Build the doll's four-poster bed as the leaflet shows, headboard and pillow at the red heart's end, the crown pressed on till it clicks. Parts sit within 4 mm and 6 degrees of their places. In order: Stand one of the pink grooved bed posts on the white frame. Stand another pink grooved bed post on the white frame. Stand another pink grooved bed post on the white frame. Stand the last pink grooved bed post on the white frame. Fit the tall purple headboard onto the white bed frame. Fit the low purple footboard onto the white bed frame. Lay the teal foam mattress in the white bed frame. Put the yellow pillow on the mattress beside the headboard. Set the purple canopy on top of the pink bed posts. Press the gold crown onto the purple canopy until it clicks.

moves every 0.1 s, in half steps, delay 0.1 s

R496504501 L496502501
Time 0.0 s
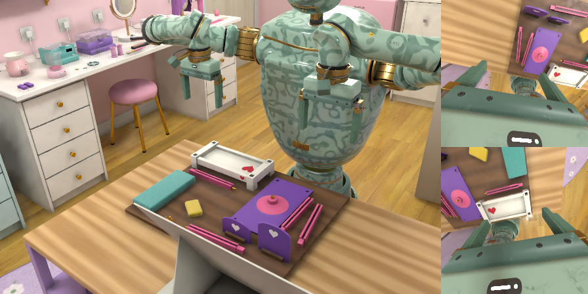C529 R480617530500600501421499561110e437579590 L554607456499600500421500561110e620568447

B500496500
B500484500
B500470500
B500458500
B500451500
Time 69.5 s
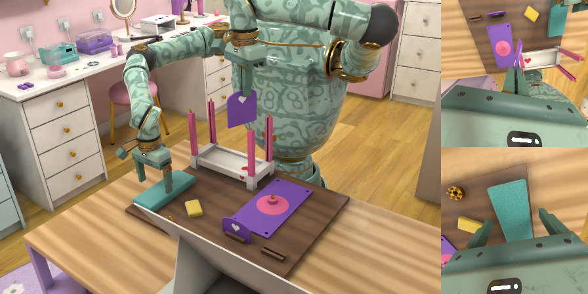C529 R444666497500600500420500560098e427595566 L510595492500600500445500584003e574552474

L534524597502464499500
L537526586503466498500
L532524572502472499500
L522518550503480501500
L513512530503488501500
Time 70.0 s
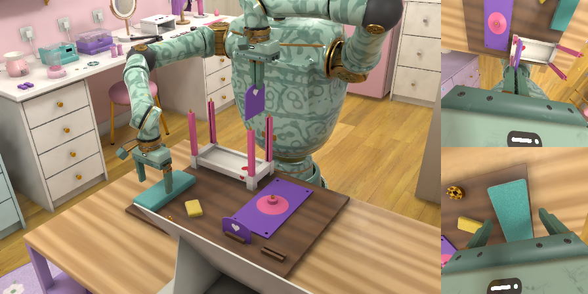C529 R444666497500600500420500560098e427596566 L520601515500600499422500563003e577545478

L503506512502494499500
hold
L496502501
hold
hold
hold
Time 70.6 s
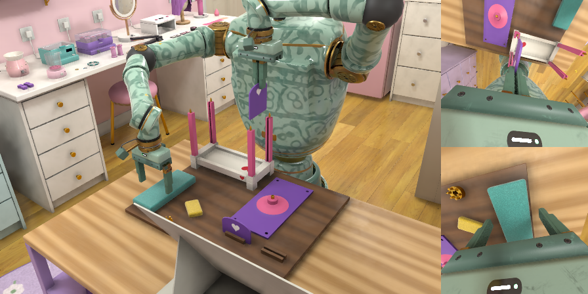C529 R444666496500600500420500560098e427596566 L521601517500600500420500560003e578544479

L494500499
R500504500
hold
R497504499 L494502499
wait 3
L497504499
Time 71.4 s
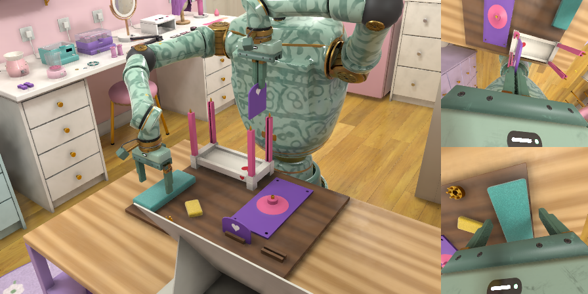C529 R444666497500600500420500560098e427596566 L521601517500600500420500560003e577544480

L497508499
L499510498
L499512498
L499514498498502501500
L499514498
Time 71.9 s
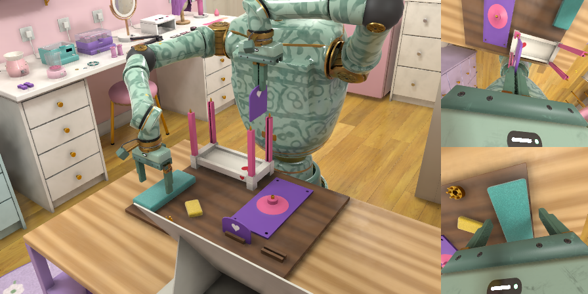C529 R444666497500600500420500560098e427596566 L521603517500600500420500560003e578545479

L499512498
L499512498
L498514497
L498514497
L499512498498500501500
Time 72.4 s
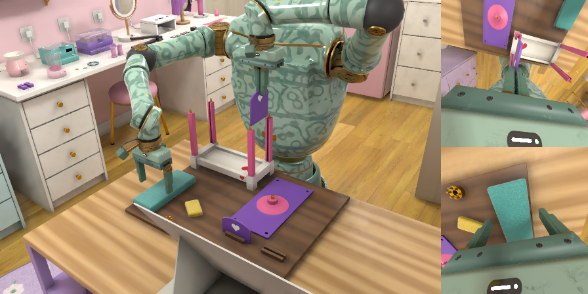C529 R444666497500600500420500560098e427596566 L522606516500600499420500561003e578546478

L499512498
L497512499
L497514499
L496514501
L494512499
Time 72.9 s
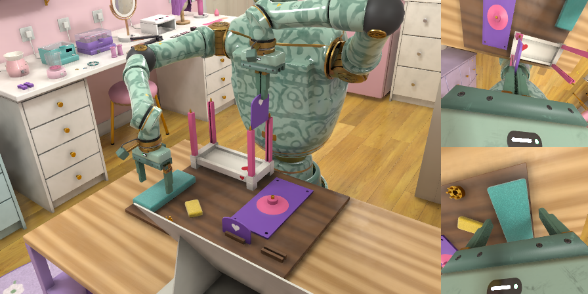C529 R444666497500600500420500560098e427596566 L523609516499600498420500561003e578547477

L496510498
L497508499
L496506501
hold
hold
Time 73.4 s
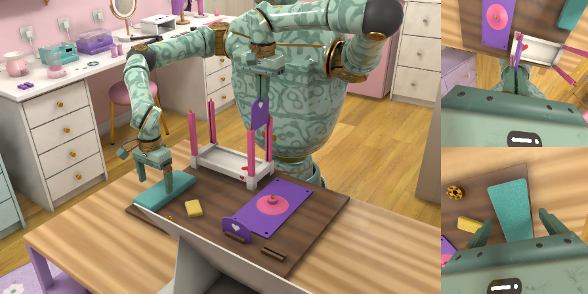C529 R444666497500600500420500560098e427596566 L523611516499600498421500561003e577548476

L496502498
hold
L497504499
L496512501
L496524501
L497542499
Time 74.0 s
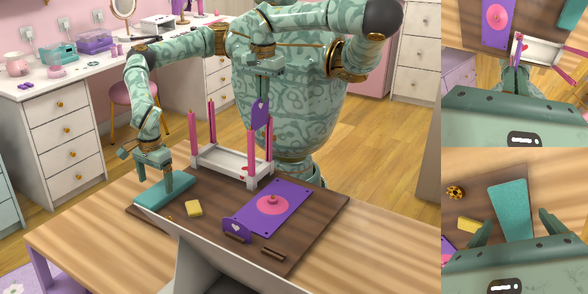C529 R444666497500600500420500560098e427596566 L522612516499600498420500561003e577549476

L497556499
L496566501
L496568501500502500500
L497570499
L497568499
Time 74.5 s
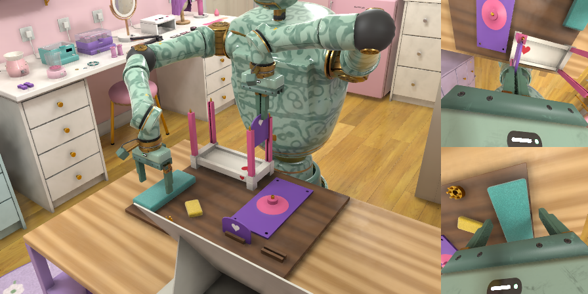C529 R444666497500600500420500560098e427596566 L522626516499600498421500561003e572556472

L497568499500500500500e506546477
L496566498e506552477
L497556499e508542483
L497542499
L497526499
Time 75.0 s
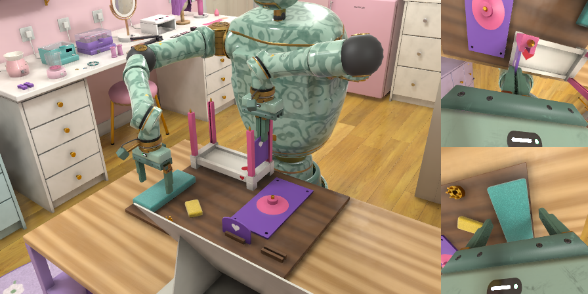C529 R444667497500600500420500560098e427596566 L522643516499600498421501561003e566567468

L497516499
hold
hold
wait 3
L497510499499500498519
L497508499
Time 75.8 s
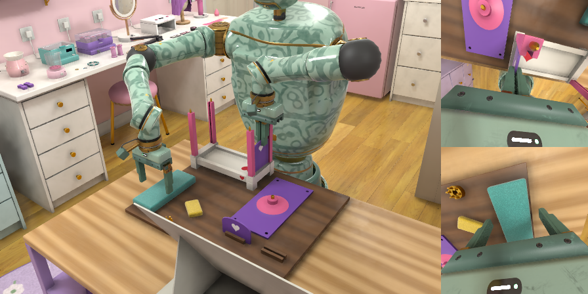C529 R444666497500600500420500560098e427596566 L522645516499600498421500561003e566569468

L496496498500500500500
L498470497
L499452491500504500500
L504454471500516500500
L511464449500526500500
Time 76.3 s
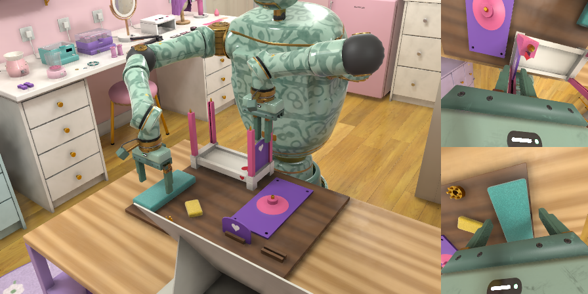C529 R444666497500600500420500560098e427596566 L523640516500600498421501562022e568565469

L517472433499534498500
L518476427499538498500
L514482425501538497500
L509488424501538497500
L502494421499540498500
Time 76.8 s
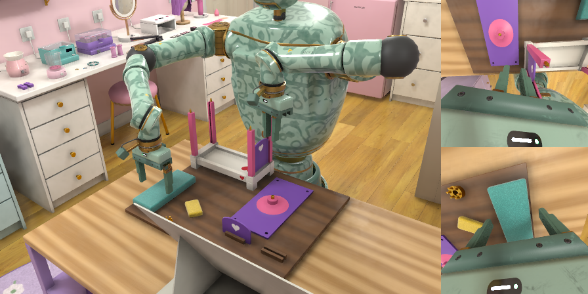C529 R444666497500600500420500560098e427596566 L528632499499600499443500582022e586568466

L494498420499540498500
L487502420499538498500
L480504420499538498503
L473504421499540498500
L468504425499540498500
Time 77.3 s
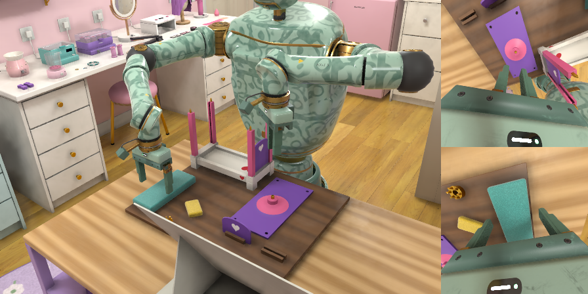C529 R444666497500600500420500560098e427596566 L526631479499600500476500597025e593575464

L463512431497538499500
L462522436497538499500
L459536446499540498500
L459548453500540500500
L457558461498538501500
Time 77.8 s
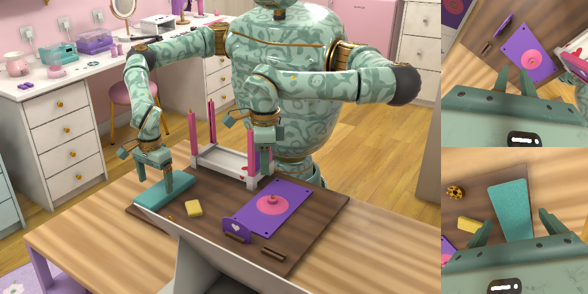C529 R444666497499600500420500560098e427596566 L518634462501600500512500599025e586582462

L458564466498538501500
L457568469500540500500
L457568469500540500500
L461562471498536501500
L464554476498530501500
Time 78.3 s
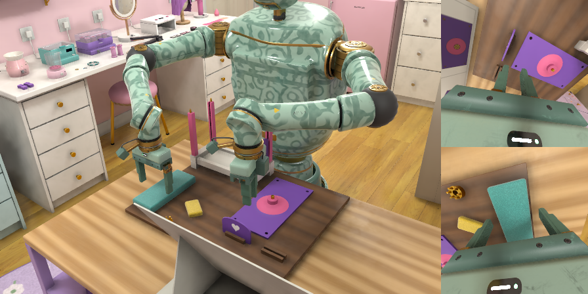C529 R444666497499600500420500560098e427596566 L508650452501600501546499589025e576595462

L474540484498520501500
L483526490498512501500
L489514495498506501500
hold
L494504499
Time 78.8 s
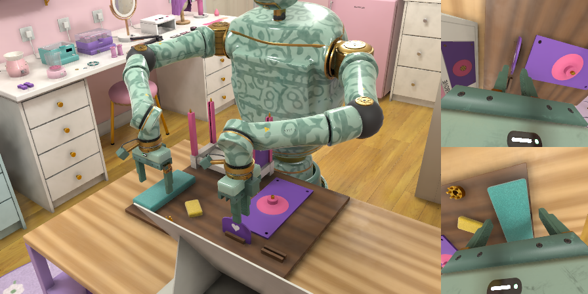C529 R444666497500600500420500560098e427596566 L503658448500600500561500579025e570601463

hold
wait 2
L496508501
L494514502
L491526504
L491536504
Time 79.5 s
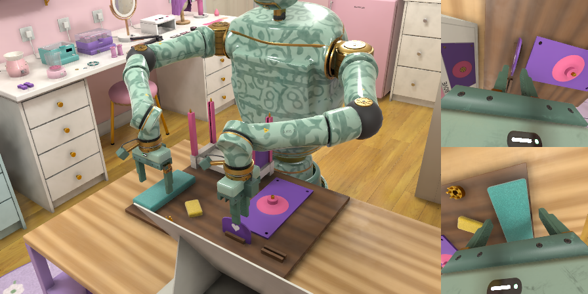C529 R444666497500600500420500560098e427596566 L503659449500600499561501579025e570602463

L492536503
L494528499
hold
L497508499
hold
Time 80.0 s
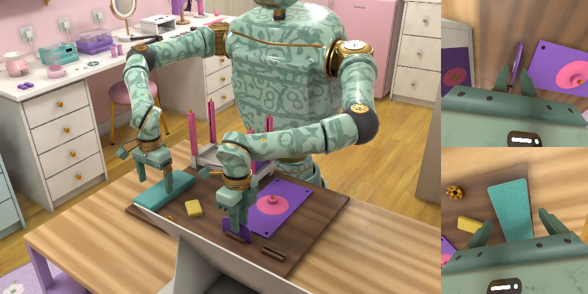C529 R444666497500600500420500560098e427596566 L502666449500600500561500580025e569606464

L497504499502500499475
L496502498
hold
hold
hold
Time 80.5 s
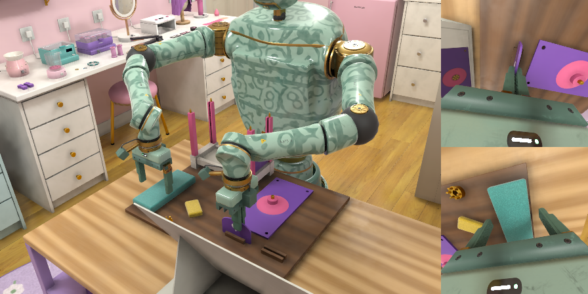C529 R444666497500600500420500560098e427596566 L502666449500600500561500579003e569606464

L497502499500500500500
hold
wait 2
R493492507 L497496499
R485476517 L496486501
R475454531 L491470501500498500500
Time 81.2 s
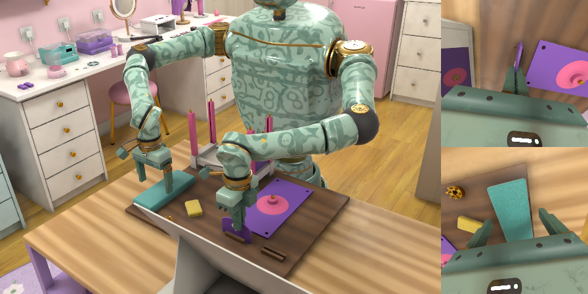C529 R444666497500600500420500560098e427595567 L502666449500600500561500579003e569606464

R469438543 L485460506500494500500
R465434545 L475456531500482500500
R469442540 L468454560500470500500
R477462527 L468452575502464499500
R485480517 L470450581502462499500
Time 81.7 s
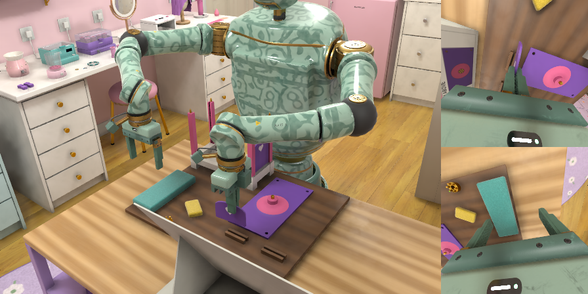C529 R437650507499600500420500560098e420585578 L498655456499600499550501586003e566599464

R493494507 L472450584502460499500
L473448586502462499500
L474446583502462499500
L474446583502462499500
L473446586503462501500
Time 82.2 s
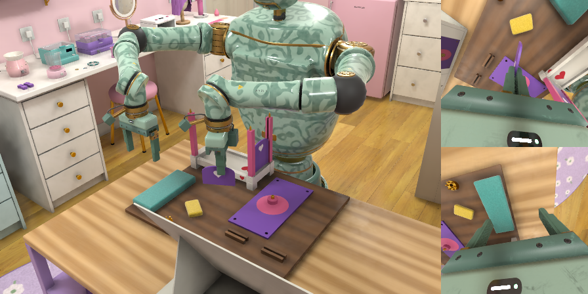C529 R435647510500600500420500560098e419583581 L492641478500600499518501598003e559585466

L473448586501462502500
L472448584500462500500
L472448584502462499500
L472448584502462499500
L474448583502462499500
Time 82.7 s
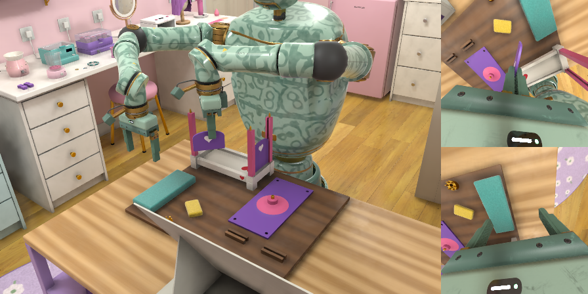C529 R435647509500600500420500560098e419583581 L486626500500600499483500598003e549569475

L474446583501462502500
L474448583501462502500
L472450584502462499500
L473456586502462499500
L477472588500464500500
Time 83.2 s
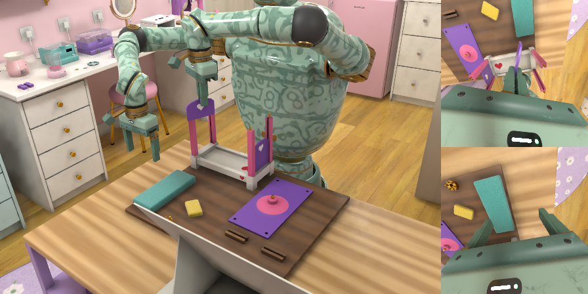C529 R435647509500600500420500560098e419583581 L480612523500600500449500586003e540553491

L483490589501464502500
L488508586501466502500e491484530
L492520580502468499500e486504515
L493520558502476499500e492506503
Re504500492 L493514536501486502500e504500495
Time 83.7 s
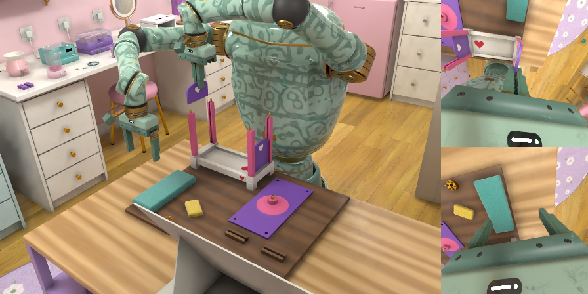C529 R435647510500600500420500560098e419583581 L477610546500600500425500566003e532548505

L495508518501494502500e511496488
hold
hold
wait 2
L494504499
L496508498
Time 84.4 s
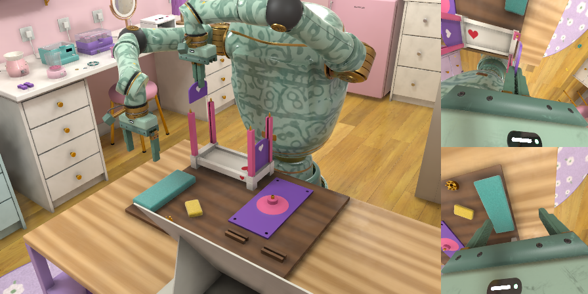C529 R435647509500600500420500560098e419584581 L477612551500600500420500560003e529550507

L499510498499500498500
L499512498
L499514498
L498514497
L499512498
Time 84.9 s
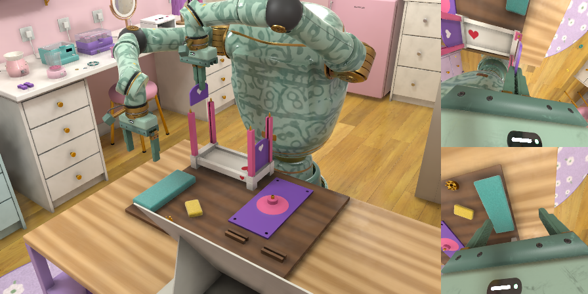C529 R435647509500600500420500560098e419584581 L478614550500600500420500560003e529550506

L499512498501502497500
L499514498
L499514498
L496514498
L494514499
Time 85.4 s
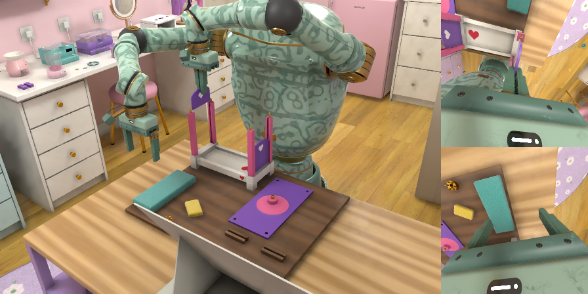C529 R435647509500600500420500560098e419584581 L479617550501600500421501561003e529552505

L496514501
L496514501
L496512501
L494508499
L494506499
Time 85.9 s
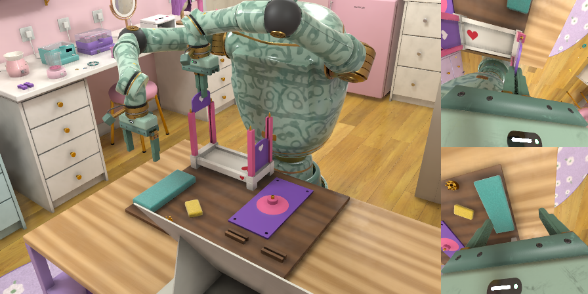C529 R435647509500600500420500560098e419584581 L479620550501600500421501561003e528553505

hold
hold
L496512501
L496524501
L496542501
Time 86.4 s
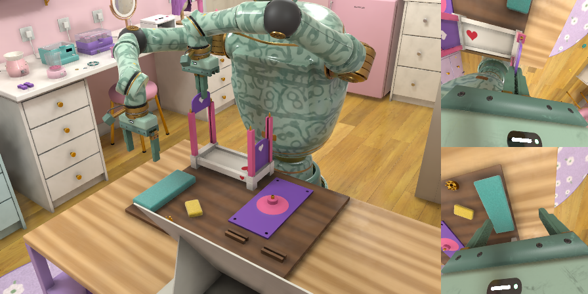C529 R435647509500600500420500560098e419584581 L479621550501600500421501561003e528553504

L494556499
L494566499
L496568501
L496570501
L496570501
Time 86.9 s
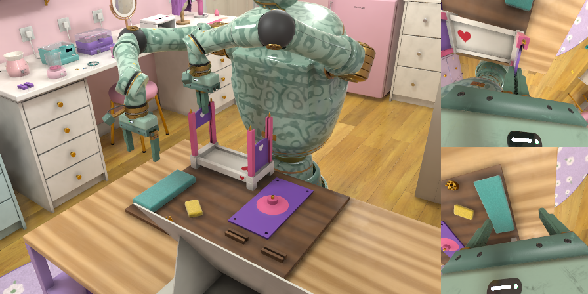C529 R435647509500600500420500560098e419584581 L479635550501600500421501561003e524560503

L496570501
L496568498
L496556498
L496542501
L496528501
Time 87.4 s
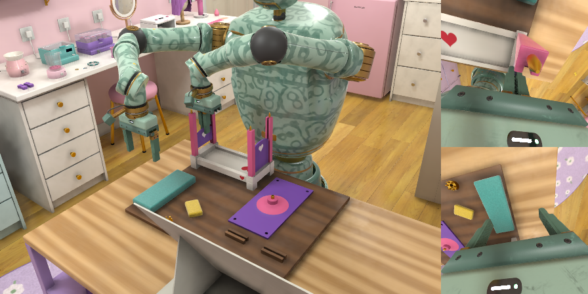C529 R435647509500600500420500560098e419584581 L479652549501600500421501561003e521570503

L496516501
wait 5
L496504501
hold
hold
L496506501
hold
L496510501
L496512501
L496502501
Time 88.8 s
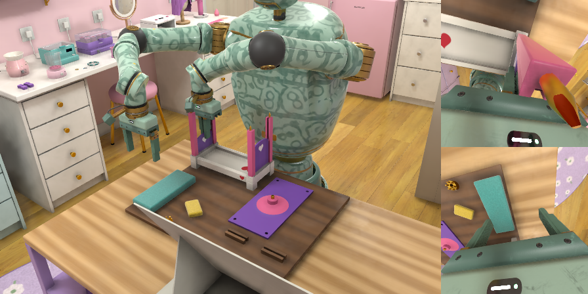C529 R435647509500600500420500560098e419584581 L479655550501600500421501561003e520572503

hold
hold
hold
hold
hold
R502514492
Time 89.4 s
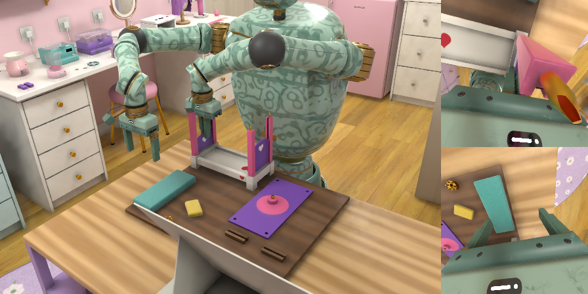C529 R435647509500600500420500560098e419584581 L479655550501600500421501561003e520572503

R508528483 L496502501500500500519
R519552468 L496500501
R526568456 L496494501
R529572454 L496476498
R524564457 L498456497
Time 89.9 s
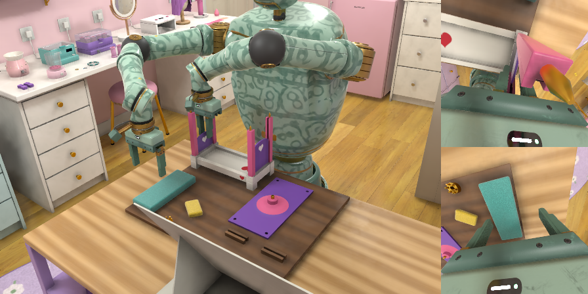C529 R440658502500600500420500560098e422590574 L479654550501600500421501561022e520571503

R518546469 L503444491499502498500
R509530482 L511442481499506498500
R503516491 L524444460500510500500
L537450441500516500500
L546458428502520499500
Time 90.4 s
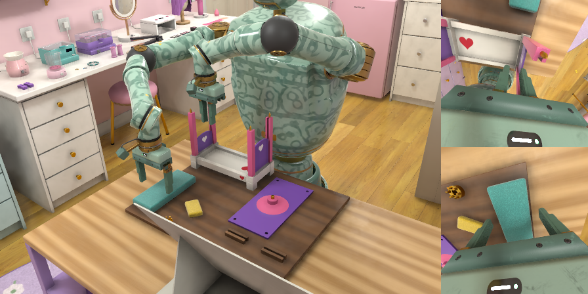C529 R444667497500600500420500560098e427596566 L484639544500600499424501565022e526562499

L550466420501520497500
L545474414499520498500
L538484407499522498500
L528496399499522498500
L520502394499522498500
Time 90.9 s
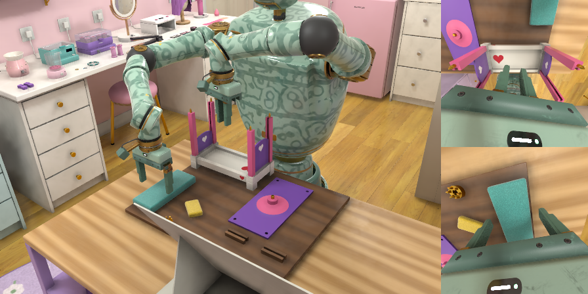C529 R444666497500600500420500560098e427596567 L496630522500600500438500579022e546559482

L507506392499522498500
L492508392499522498500e564540452
L482510391499522498500
L477510390499522498500
L474510390499522498500
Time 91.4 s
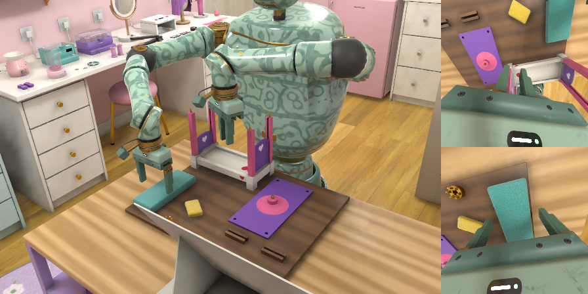C529 R444667497500600500420500560098e427596567 L496631494500600500455500589022e559568470

L476510393497520499500
L477508402497518499500
L480508417497516499500
L484508441500512500500
L489506462500508500500
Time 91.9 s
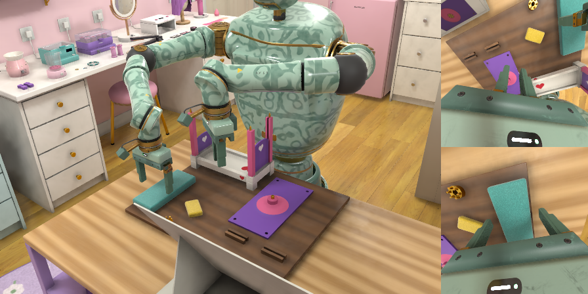C529 R444666497500600500420500560098e427596567 L491632470500600500471500596022e559576468

L492506481
L493504493497500499500
hold
hold
hold
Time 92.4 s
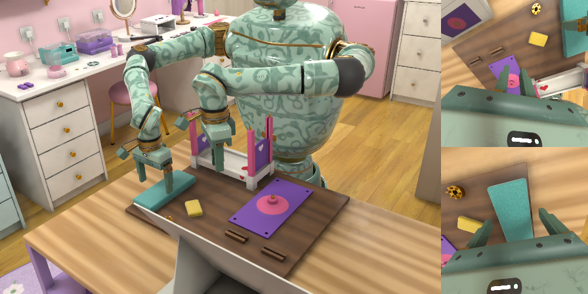C529 R444666497500600500420500560098e427596567 L491632467500600499473501596022e559578468

hold
L496502498
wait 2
R496508498 L496504498
R498516497
R501528497501500497500
R501538497
R499536498
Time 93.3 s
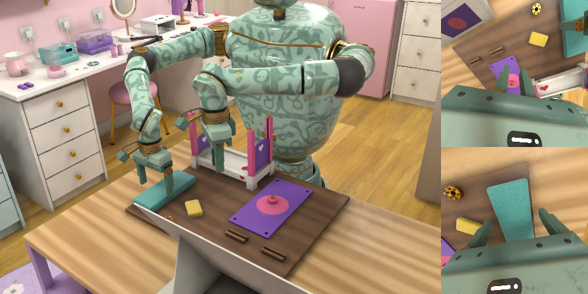C529 R444669496500600500420500560098e428598566 L491632467500600499473501596022e559578468

R497530499
L496502498
R497508499
hold
R497504499500502500460
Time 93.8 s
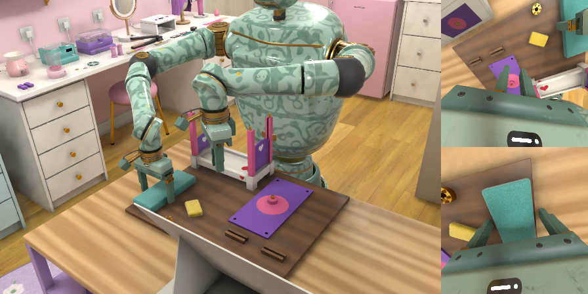C529 R444674496501600500420500560098e428601565 L491632466500600499473501596022e559578468

R497504499500502500460
R499504498500500500460
R496504498500500500490
R496504498500500500490
R497504499500500500490
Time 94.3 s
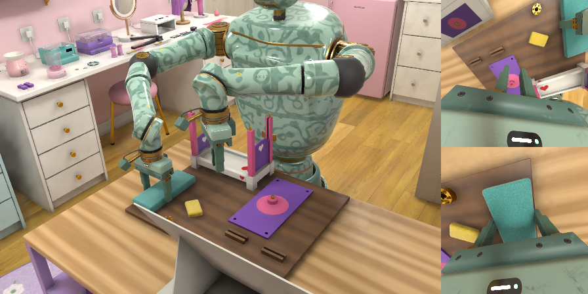C529 R444675496500600500421500561077e428601565 L491632466500600499473501596022e559578468

hold
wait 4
R497496499
R499488498
R499472498500502500500
R501462502502508499500
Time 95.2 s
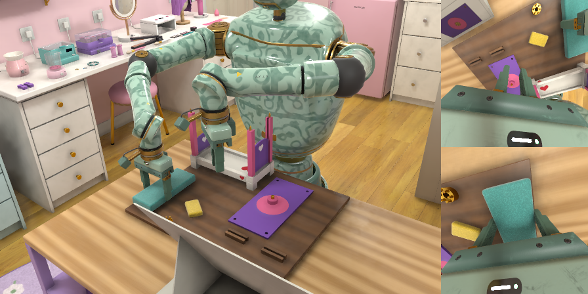C529 R445672496500600500421500561077e428600566 L491632466500600499473501596022e559578468

R508466504501518497500
R514476507499528498500
R518482509500534500500
R519486511502538499500
R522490512502538499500
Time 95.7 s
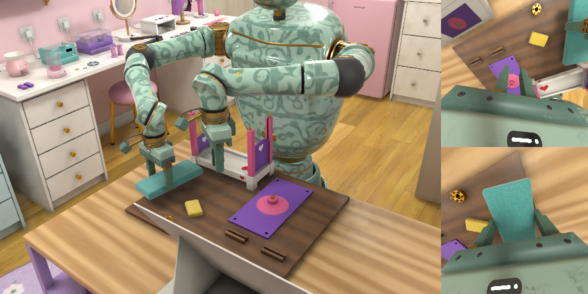C529 R448664498500600500436500577077e427595567 L491632466500600499473501596022e559578468

R522492512500538500500
R522492512500538500500
R523494513499538498500
R523496513499538498500
R525500515502538499500
